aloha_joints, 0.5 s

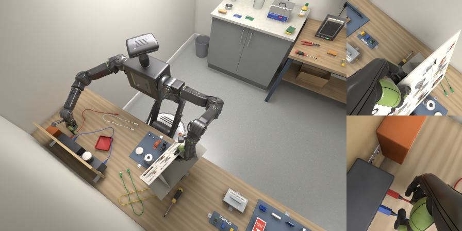R joints 71 44 -79 69 68 -76 124, 606 -315 70, 23 51 -83, -1 -85 -52, 16, tips 17 25 107, 17 70 108, 6 43 74, -10 40 65, -21 39 59. L joints 5 96 27 86 -79 93 -105, 415 503 403, 22 -66 -71, -49 -71 50, 0, tips 18 -44 121, 25 -59 124, 5 -53 122, -10 -44 56, -22 -42 51. Torso joints 437. Base. Camera 692 734 1364, -41 -33 -85, -56 83 -5
[0.079, 1.669, 0.466, 1.508, -1.383, 1.622, -1.827, 0.00, 0.018, -0.044, 0.121, 0.025, -0.059, 0.124, 0.005, -0.053, 0.122, -0.010, -0.044, 0.056, -0.022, -0.042, 0.051, 1.248, 0.768, -1.377, 1.199, 1.191, -1.332, 2.160, 0.17, 0.017, 0.025, 0.107, 0.017, 0.070, 0.108, 0.006, 0.043, 0.074, -0.010, 0.040, 0.065, -0.021, 0.039, 0.059, 0.437, 0.000, 0.000, 0.000]

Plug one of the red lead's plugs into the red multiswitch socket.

[0.074, 1.673, 0.465, 1.504, -1.378, 1.617, -1.830, 0.00, 0.023, -0.088, 0.085, 0.019, -0.035, 0.113, 0.005, -0.033, 0.107, -0.010, -0.044, 0.056, -0.021, -0.041, 0.052, 1.266, 0.928, -1.382, 1.428, 1.218, -1.377, 2.223, 0.15, 0.018, 0.026, 0.106, 0.017, 0.067, 0.108, 0.006, 0.044, 0.073, -0.010, 0.040, 0.065, -0.021, 0.039, 0.059, 0.438, 0.000, 0.000, -0.001]
